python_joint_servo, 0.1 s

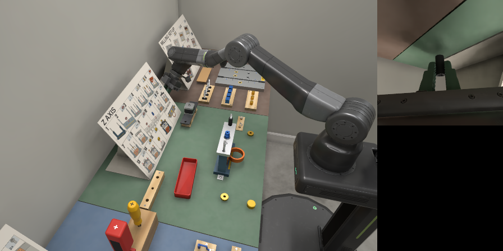R joints 25 81 21 41 72 94, 815 -251 44, 41 49 -77, -77 64 0, 15. Torso joints 481. Base. Camera 388 728 811, 21 -71 -67, -96 -27 -2
arm.servo_j([0.433, 1.408, 0.363, 0.712, 1.249, 1.641])
arm.gripper.move(0.015)
torso.move(0.481)
base.move(0.000, 0.000, 0.000)

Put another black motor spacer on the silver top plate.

arm.servo_j([0.433, 1.342, 0.367, 0.699, 1.297, 1.684])
arm.gripper.move(0.000)
